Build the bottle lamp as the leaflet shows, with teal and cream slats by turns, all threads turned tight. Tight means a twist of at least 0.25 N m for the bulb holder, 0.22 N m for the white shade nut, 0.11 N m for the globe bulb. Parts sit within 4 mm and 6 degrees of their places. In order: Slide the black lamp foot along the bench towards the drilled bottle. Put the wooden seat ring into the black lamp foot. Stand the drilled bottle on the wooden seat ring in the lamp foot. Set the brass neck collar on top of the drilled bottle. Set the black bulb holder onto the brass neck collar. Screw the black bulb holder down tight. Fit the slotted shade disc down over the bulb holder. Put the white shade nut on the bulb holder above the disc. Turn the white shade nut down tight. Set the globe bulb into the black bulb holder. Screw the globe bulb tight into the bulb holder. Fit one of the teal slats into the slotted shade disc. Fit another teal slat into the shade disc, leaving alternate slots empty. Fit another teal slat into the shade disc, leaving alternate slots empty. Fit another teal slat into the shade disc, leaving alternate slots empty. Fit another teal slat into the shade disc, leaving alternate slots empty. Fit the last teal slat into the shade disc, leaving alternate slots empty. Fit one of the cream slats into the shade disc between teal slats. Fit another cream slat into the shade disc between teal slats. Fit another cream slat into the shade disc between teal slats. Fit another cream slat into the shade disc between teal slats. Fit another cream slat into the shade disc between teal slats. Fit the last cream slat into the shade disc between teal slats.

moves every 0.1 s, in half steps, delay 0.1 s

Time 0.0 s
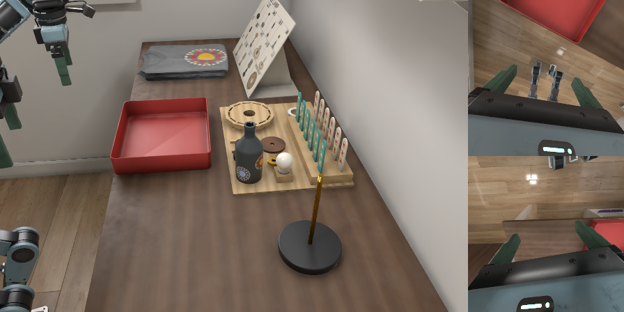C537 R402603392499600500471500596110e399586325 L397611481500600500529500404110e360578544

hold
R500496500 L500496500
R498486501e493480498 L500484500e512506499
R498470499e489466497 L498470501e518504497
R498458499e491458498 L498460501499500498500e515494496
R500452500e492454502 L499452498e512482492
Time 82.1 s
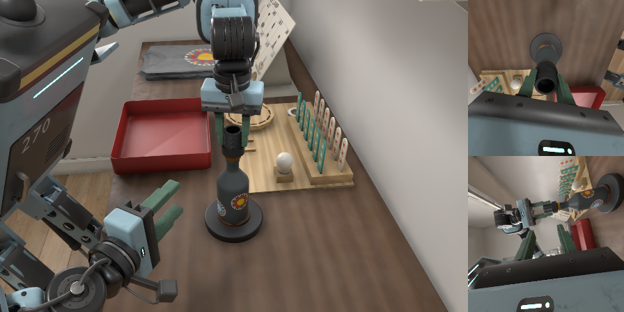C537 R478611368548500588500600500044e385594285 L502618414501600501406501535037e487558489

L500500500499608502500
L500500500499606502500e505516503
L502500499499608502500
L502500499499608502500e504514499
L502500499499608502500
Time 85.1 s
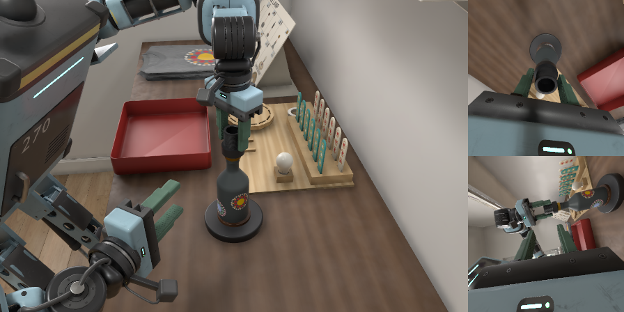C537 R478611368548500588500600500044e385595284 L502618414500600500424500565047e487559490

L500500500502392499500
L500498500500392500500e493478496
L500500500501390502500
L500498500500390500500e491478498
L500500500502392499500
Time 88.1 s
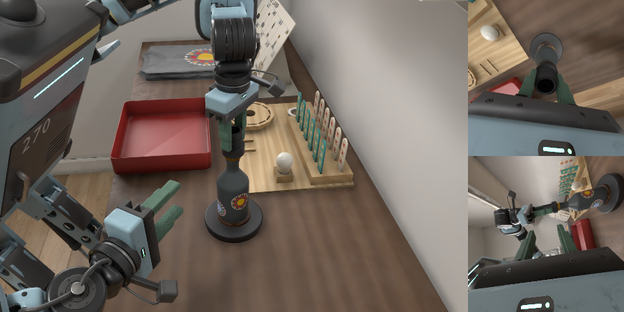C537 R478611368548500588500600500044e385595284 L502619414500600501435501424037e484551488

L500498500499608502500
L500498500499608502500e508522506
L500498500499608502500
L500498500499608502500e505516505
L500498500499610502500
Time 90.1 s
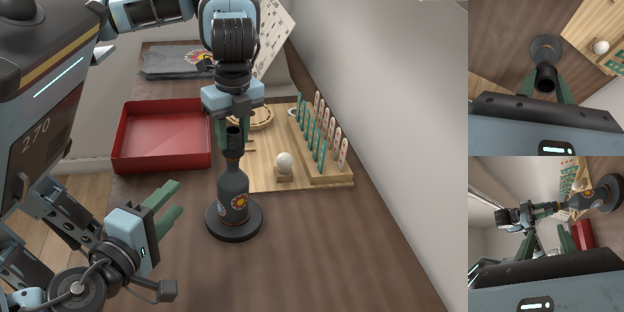C537 R478611368548500588500600500044e385595285 L502619414500600501588499547037e489567490

L500498500499500502509
hold
hold
L500502500500492500500
L500500500500454500500
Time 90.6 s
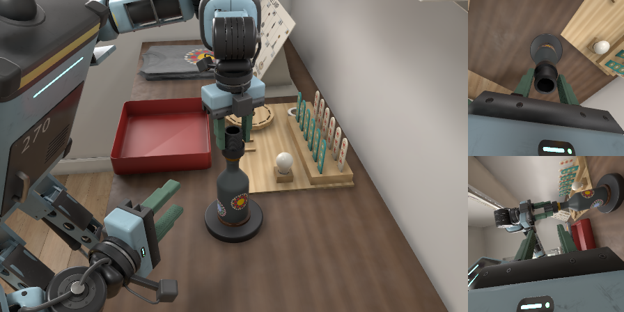C537 R478611368548500588500600500044e385595285 L502619414499600500588500548046e489567490

L500500500500414500500e499490498
L500500500502394499500
L499500498502392499500e496484499
L499502498500390500500
L500500500500390500500e496482499
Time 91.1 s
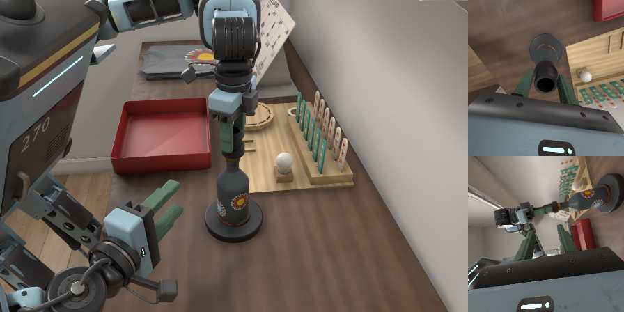C537 R478611368548500588500600500044e385595285 L502619414500600500524500597046e488564490

L501500502502392499500
L498500501502392501500
L500498500500390500500e496486501
L500500500500390500500
L500500500500392500500e495482497
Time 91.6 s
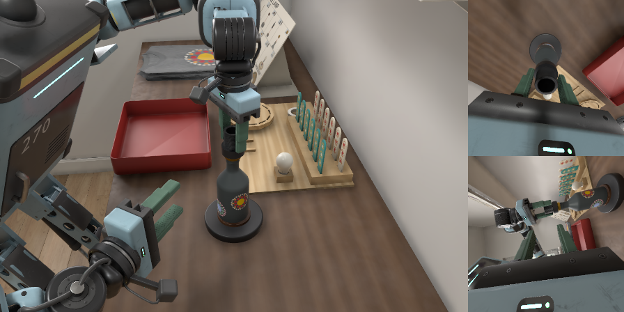C537 R478611368548500588500600500044e385595284 L502619414500600500437500578046e488561490

L500500500502392501500
L499500498502390499500e493478496
L500502500502390499500
L500498500500392500500e491476498
L500500500500390500500
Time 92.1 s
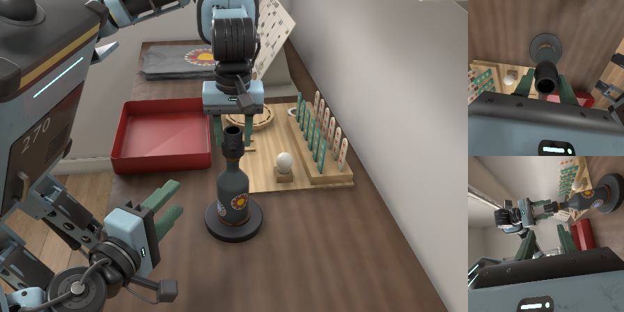C537 R478611368548500588500600500044e385595284 L502619414500600500402500478046e486555489

L500500500500390500500e491478498
L500500500500390500500
L498500501502392501500e490476492
L498500501502392501500
L500500500500390500500e488474493
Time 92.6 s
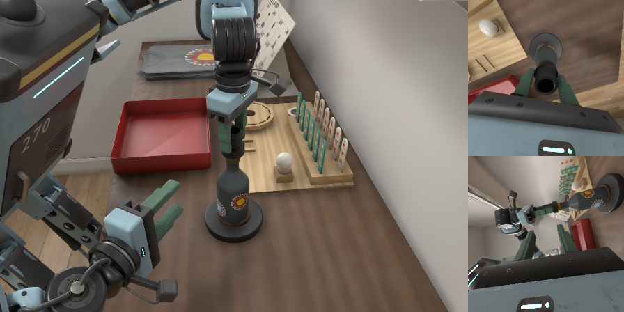C537 R478611368548500588500600500044e385595284 L502619414500600500458500409046e484550487

L500500500500390500500
L500500500502390499500
L500500500502400499500e486474487
L500500500500436500500
hold
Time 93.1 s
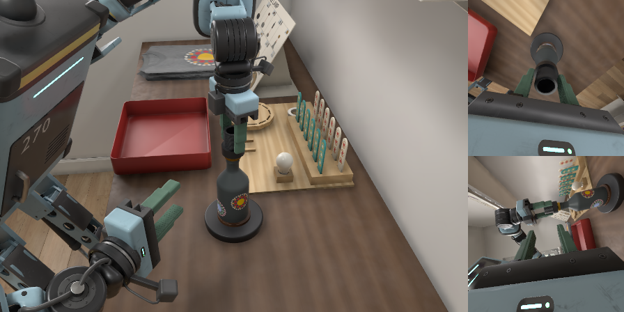C537 R478611368548500588500600500044e385594285 L502619414500600500559500419046e480542485

hold
hold
L500498500500500500482
hold
hold
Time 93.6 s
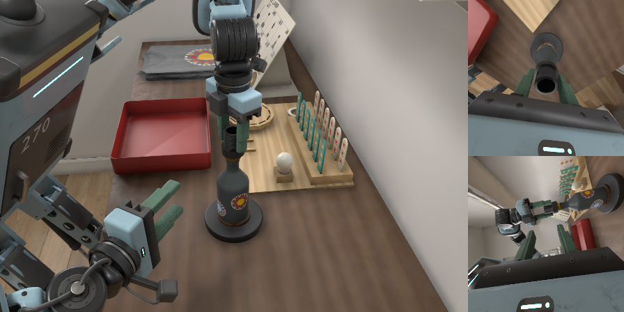C537 R478611368548500588500600500044e385595285 L502619414500600500563500422037e480542485

hold
L500500500500526500500
L500500500500568500500
L500500500500598500500e511522510
L500500500498608501500
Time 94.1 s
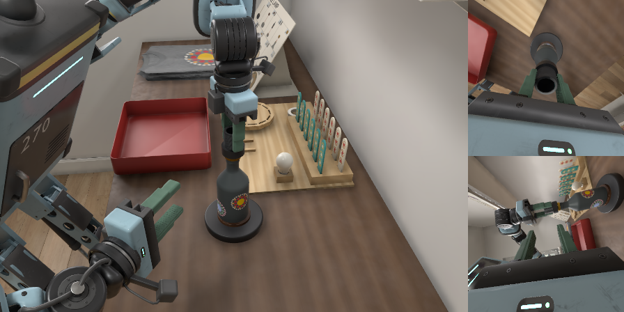C537 R478611368548500588500600500044e385595285 L502619414500600500525500403037e482546486

L500500500498610501500e512524507
L502500499498608501500
L502500499498610501500e511524510
L502500499498610501500
L500500500496610501500e510522506
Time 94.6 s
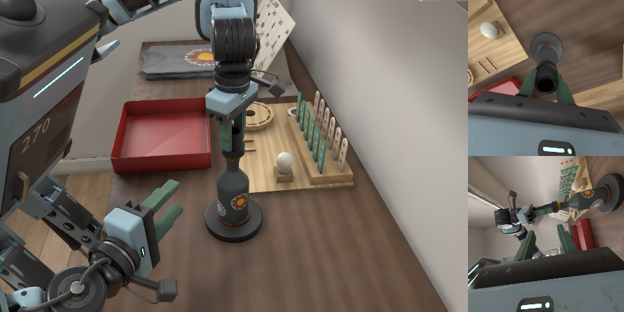C537 R478611368548500588500600500044e385595285 L502619414500600501430501428037e485552488

L500500500496610501500
L499500498497610503500e508522506
L499500498499610502500
L499500498499608502500e507522504
L499500498499608502500
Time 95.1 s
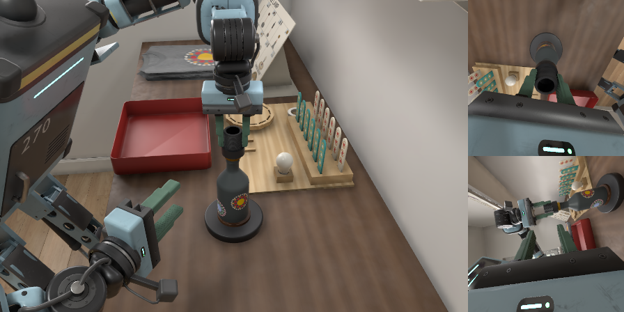C537 R478611368548500588500600500044e385595284 L502619414501600501402501522037e487558489

L499500498499610502500e505518505
L499500498499610502500
L499500498499608502500e503514505
L499500498499610502500
L500498500499610502500e504516501
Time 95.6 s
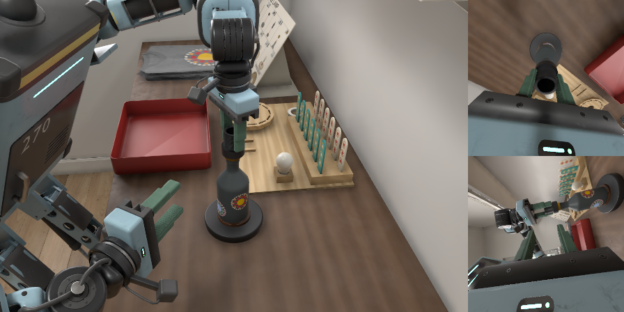C537 R478611368548500588500600500044e385595285 L502619414501600500458500591037e488561490

L500498500499610502500
L500498500499608502500e504514499
L500498500501610502500
L500498500498610501500e502510499
L500498500498610501500
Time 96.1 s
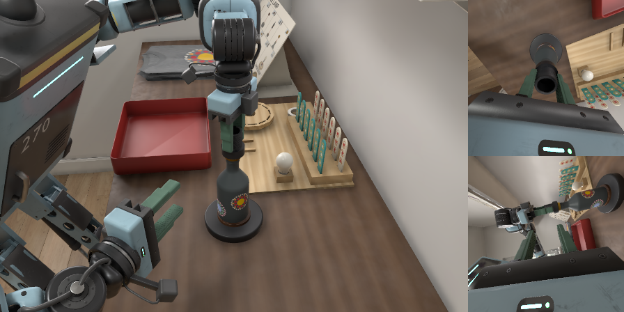C537 R478611368548500588500600500044e385595284 L502619414500600500555500583037e489566490

L500498500498586501500
L498500501498544501500
hold
hold
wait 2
L498498499501504502517
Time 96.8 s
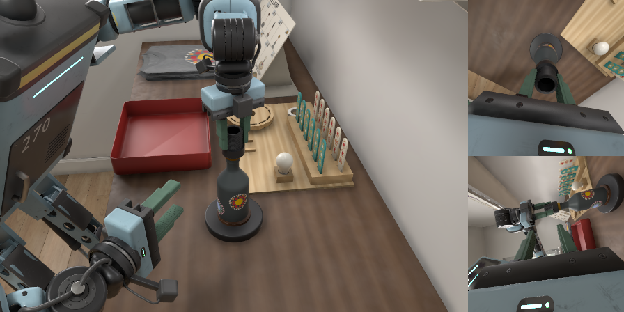C537 R478611368548500588500600500044e385595285 L502619414500600500587500549037e489568490

hold
L498498499498504501500
hold
L502492501
L502476501
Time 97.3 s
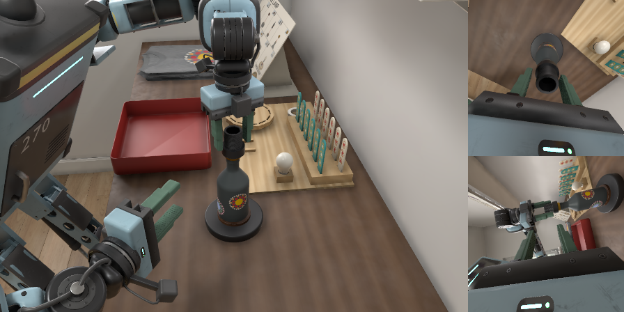C537 R478611368548500588500600500044e385595285 L502618414500600500588500547054e489568490

L501458502e493470498
L499444504
L503448518500494500500
L506464538500486500500
L509480564502478501500
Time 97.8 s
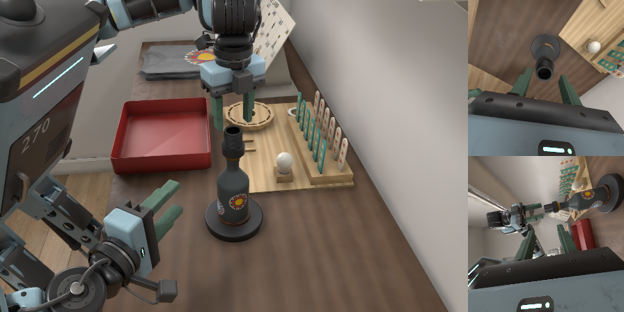C537 R478611368548500588500600500044e385595284 L502607417500600500587500550054e488562491

L513490586500472500500
L516504597500468500521e487502590
L515522602500466500500e483510592
L513540596502466499500e480518588
L514556590502470499500
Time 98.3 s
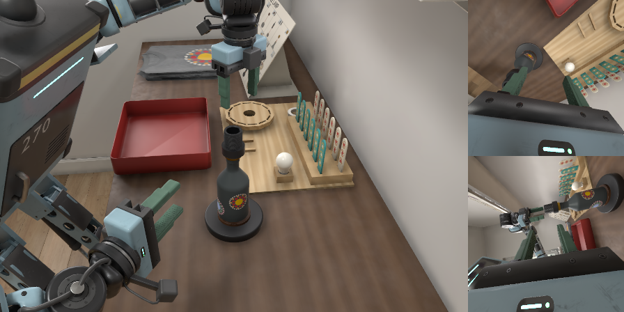C537 R478611368548500588500600500044e385595285 L506608441500600499569500572075e485562512

L514562583501472502500
L514566581501472502500
L512566582500472500500
L512566582500472500500e468532565
L512566582500472500500e464524559
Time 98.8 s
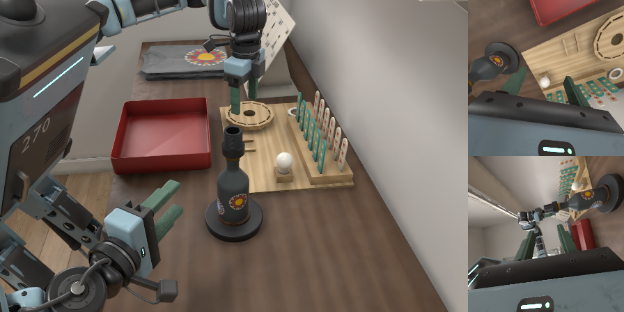C537 R478611368548500588500600500044e385595285 L509626464500600500547500588075e479572532

L511566580500472500500
L514566581500472500500
L514572581502472499500
L514566581502472499500
L512562584500472500500
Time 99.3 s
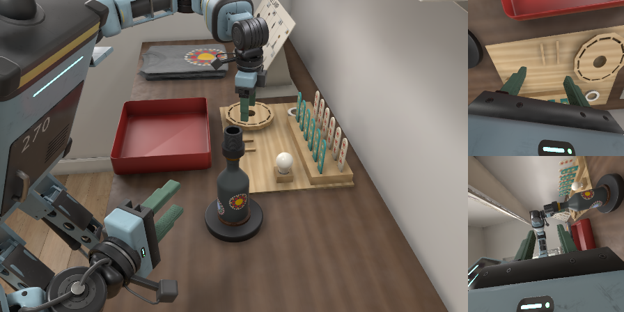C537 R478611368548500588500600500044e385594285 L512644486500600500523500597075e469580547

L513556586499470498500
L514554590499470498500
L514550583500472500500
L511544572500474500500e476508519
L507538550500482500500e488504509
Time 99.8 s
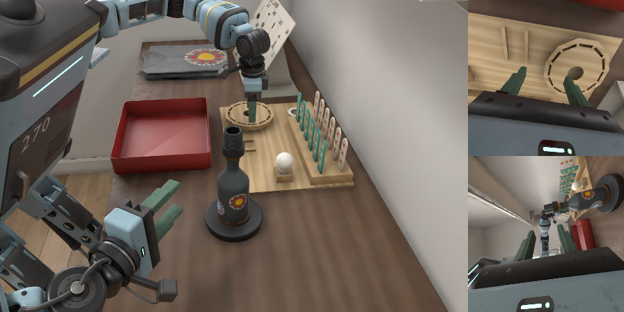C537 R478611368548500588500600500044e385594285 L515659509500600500496500600075e458586556

L505532526500490500500
L503524510
hold
hold
L499500498
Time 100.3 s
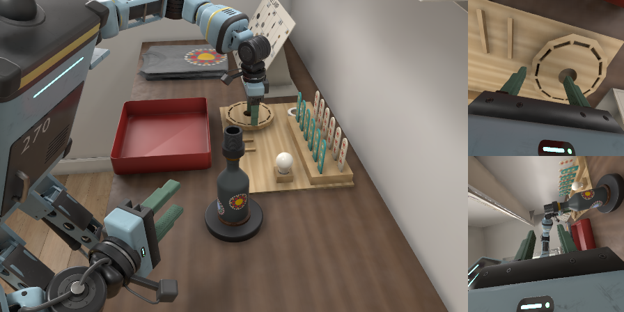C537 R478611368548500588500600500044e385595284 L516665514500600500489500599075e457587557

hold
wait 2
L498508501
L498518501
L498522501
L500518500501500498500
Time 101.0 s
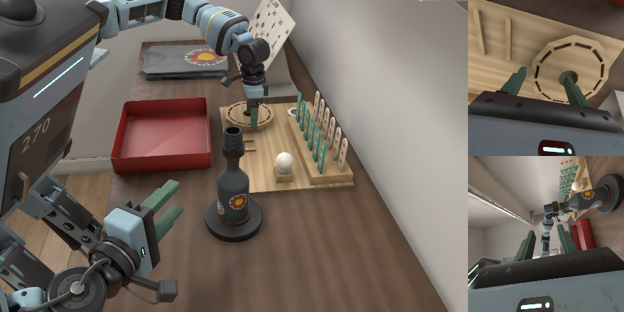C537 R478611368548500588500600500044e385595285 L516668514500600500489500599075e457587557

L500510500
L499504498500500500500
hold
L500500500
L501500502500500500475
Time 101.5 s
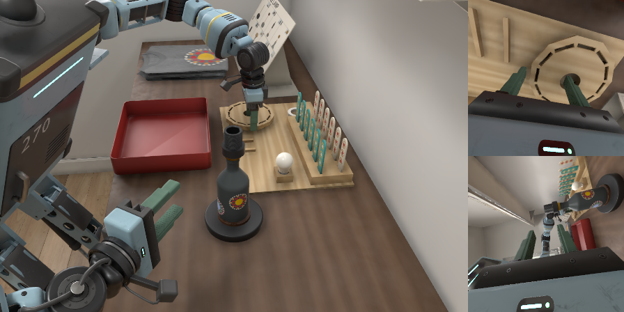C537 R478611368548500588500600500044e385595285 L516670514500600500489500599075e457588557

hold
hold
hold
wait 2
R506500513 L499484496
R513500525 L499468490500498500500
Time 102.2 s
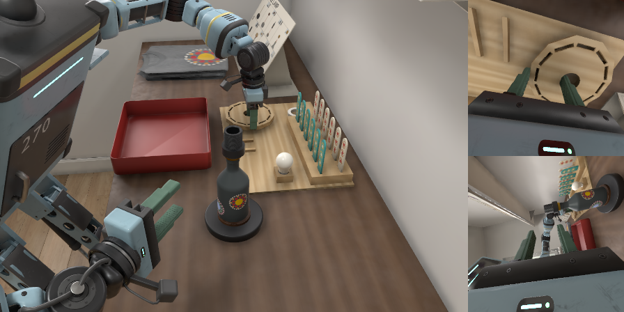C537 R478611368548500588500600500044e386595285 L516669514500600500489500599060e457588557

R518498537 L498458469500494500500
R519498540 L496452447500490500500
R520498542 L495448427500488500500
R520498542 L496444416502484499500e537478469
R520498544 L495440412502484501500e543474461
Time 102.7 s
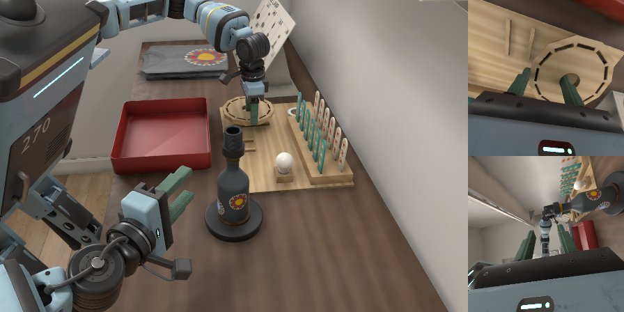C537 R483611377547500588500600500044e394599286 L515659503501600500482500598060e460586555

R522498542 L495438412501484502500e541476460
R522500542502500499500 L496436414500484500500e542480456
R520500542 L496432416500484500500e539474454
R516500537 L493432419500486500500e538472450
R514496527 L495428421500486500500e535464447
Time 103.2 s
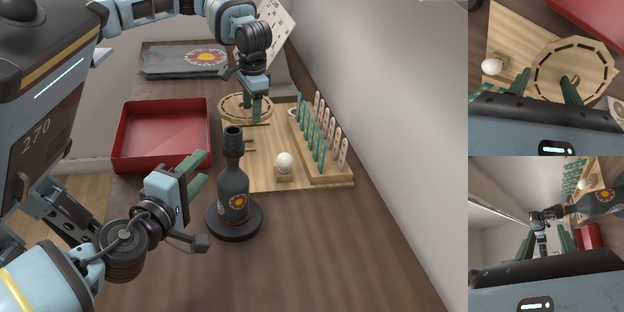C537 R489611390547500588500600500044e407603290 L514640478501600500466500594060e473577541

R508502514 L496434422501486502500
L497428418500484500500
R500502500 L495432419500484500500
L495430419500486500500
L495432419500486500500e522458428
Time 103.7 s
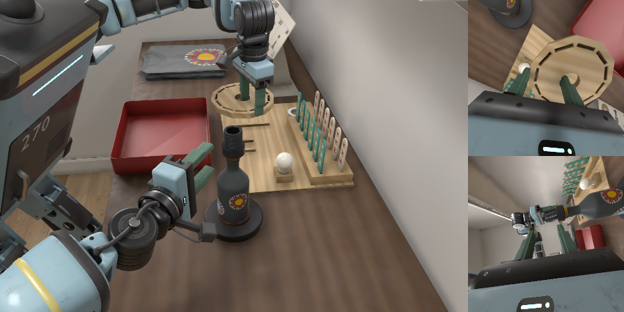C537 R490611393547500588500600500044e409604292 L513623458500600500454500589060e481571528

L495434419500484500500e518456427
L496434416500484500500e515460419
L496438414500484500500e512462414
L494450408500484500500e509470411
L494466402500482500500e506478405
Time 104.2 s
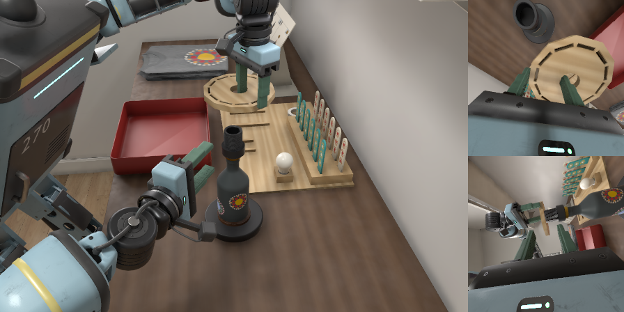C537 R490611393547500588500600500044e409604291 L512604433500600500440500580060e486558502

L494484400500482500500e501482402
L495496404500482500500
L496512424500486500500
L496524447500490500500
L499530473
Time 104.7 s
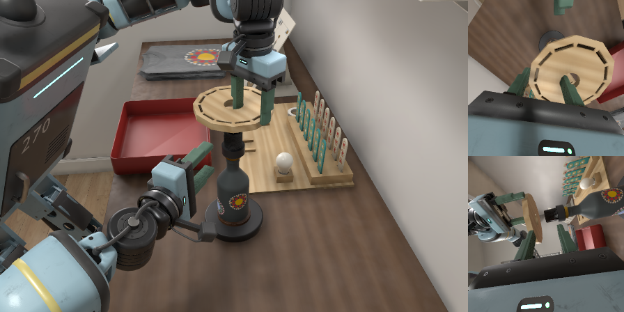C537 R490611393547500588500600500044e409604291 L511601410500600500429500571060e486557483

L501528489500498500500
L499518498
hold
hold
hold
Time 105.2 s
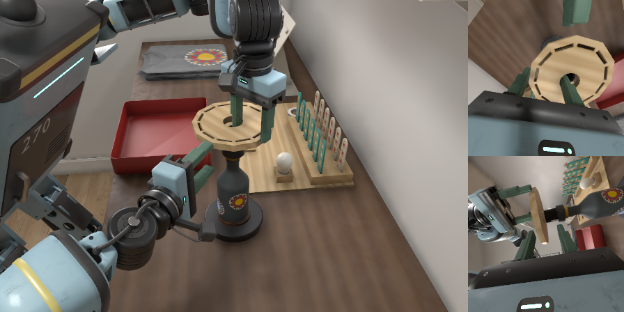C537 R490611393547500588500600500044e409604291 L510607407500600500427500569060e487560479

hold
L501500498
L501504498
L499506498500500500500
R501500502 L500506500
R505500511 L501508502
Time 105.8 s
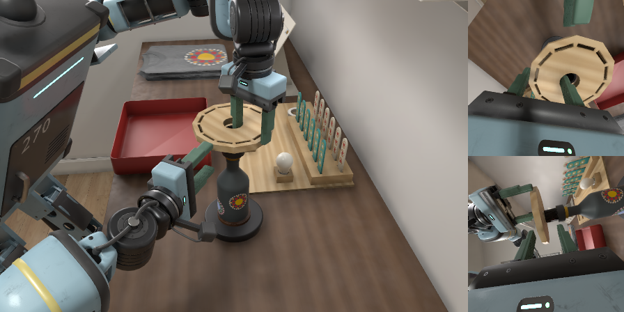C537 R490611393547500588500600500044e409604291 L511608406500600500427500569060e487560479

R510498522 L500510500
R514498529 L500508500
R517498533 L500506500
R517498531
R513498524
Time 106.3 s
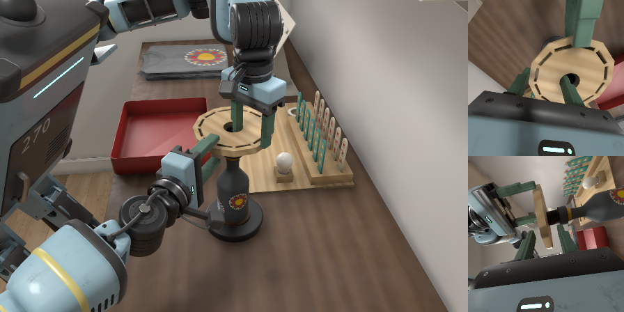C537 R494610400547500588500600500044e415605294 L511610406500600500427500569060e487562479

R506498513
hold
hold
R500500500500500500460 L500500500
R500500500500500500460
R500500500500500500460
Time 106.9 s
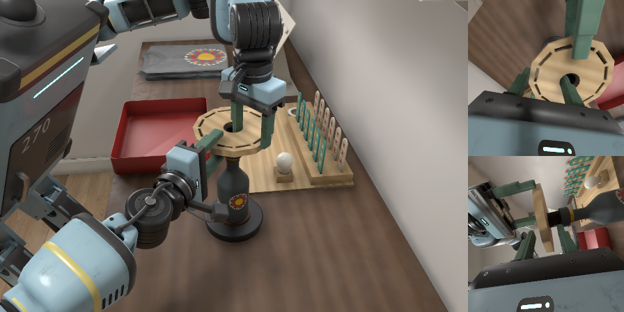C537 R495610402547500588500600500040e418605296 L511610406500600500427500569060e487562479

hold
hold
hold
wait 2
L498500501500500500512
hold
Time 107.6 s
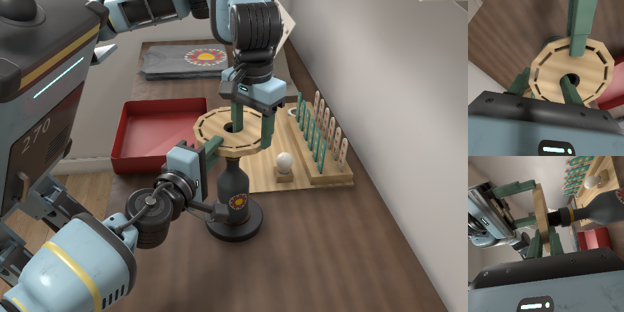C537 R495610402547500588500600500014e418605296 L511611406500600500427500569060e487562479

hold
hold
R500504500 L500494500
R500514500 L500484500
R500520500 L500476500e495480495
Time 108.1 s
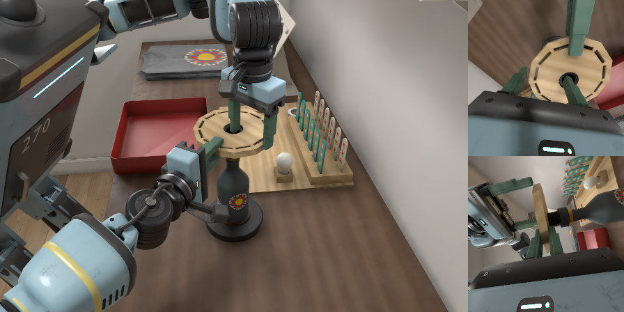C537 R495611402547500588500600500014e418605296 L510610406500600500427500569072e487562479

R500522500 L500474500
R500522500 L500480500
R500522500
R500516500
hold
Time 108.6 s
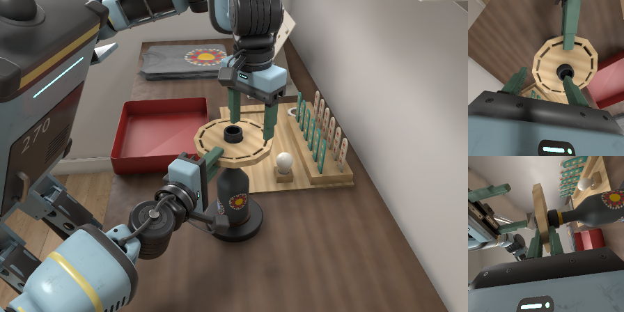C537 R495617402547500588500600500014e417610297 L511605406500600500427500569072e486558479

hold
hold
R500500500500500500516 L502492506500498500500
L504486514500496500500
L511496534500492500500
L521512556500486500500
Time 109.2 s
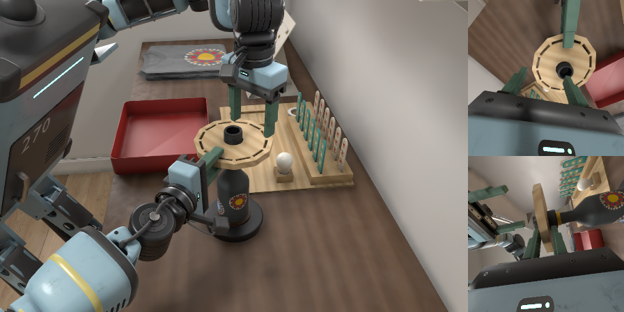C537 R495617402547500588500600500030e417611297 L511603408500600500426500567072e486558482

L530524579500482500500
R499500498 L533528593500478500504e504514584
R492500486 L535530598500476500500e499514587
R483500469 L535530600500476500500e495514582
R471502448 L535530598501476502500e490516579
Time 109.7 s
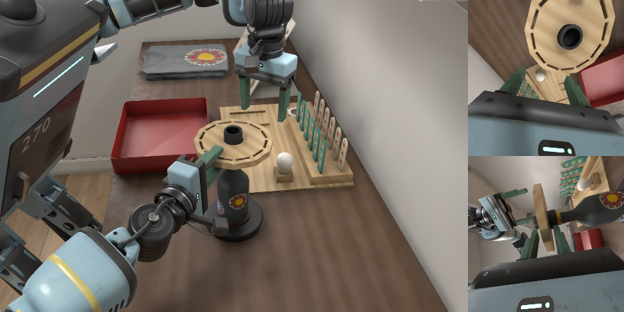C537 R494618400547500588500600500030e414610295 L519610432501600500415501552076e487562504

R462500429 L535528600500476500500e487516576
R455502419498500501500 L533530599500476500500e486518570
R452500415 L535530598500476500500e483520567
R455500417 L535528598500476500500e481518561
R459502424 L535530600502476499500e480520557
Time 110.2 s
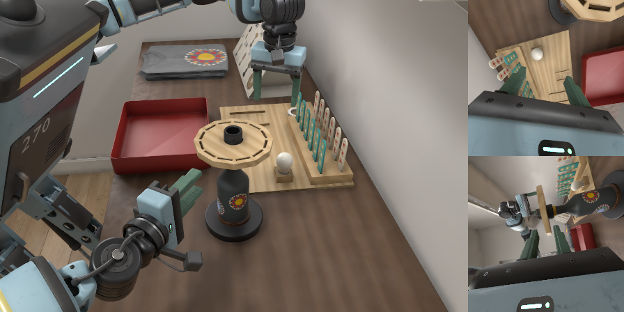C537 R484617382548501588500600499030e397605288 L528617456500600499406501534076e483566519

R470498444 L537530600502476499500e481520551
R482500463 L537530600500476500500e480518547
R491502484 L537532600500476500500e480518541
R497500495 L535530598500476500500e481514536
L535530598500476500500
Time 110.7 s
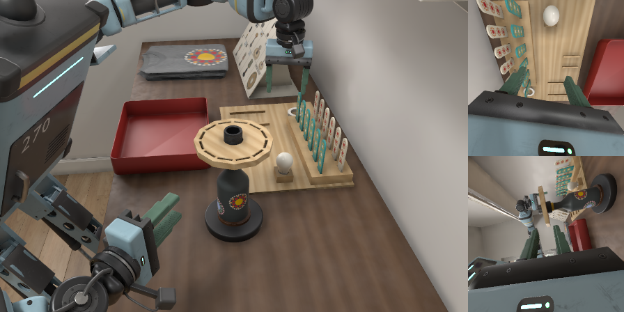C537 R477618369548500588500600500030e385598285 L537626483500600500401500512076e478571533

L535528598500476500500
L537530600500476500500
L537530598500476500500
L534532596502476499500
L534534594502478499500e503514497
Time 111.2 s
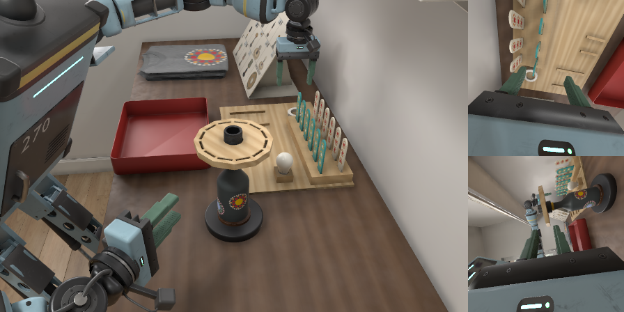C537 R477618369548500588500600500030e385598285 L546634510500600499401500489076e475576539

L531546583499480498500e505518495
L526562567499482498500e513526486
L517578547502488499500
L512582528502494499500
L505586511
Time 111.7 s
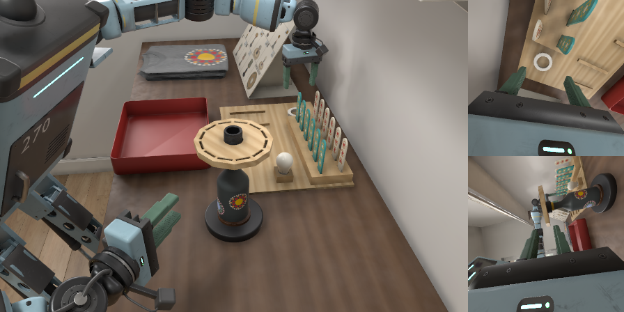C537 R477617369548500588500600500030e385598285 L553648530500600500404500472076e477583536

L502582501
L502566499499500498500
L500544500
L500522500
hold
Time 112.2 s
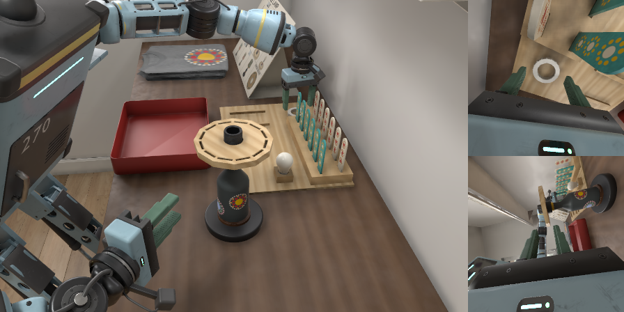C537 R477618369548500588500600500030e385598285 L554667532500600500404500471076e479593532

hold
hold
hold
L500510500
L500520500
L500526500
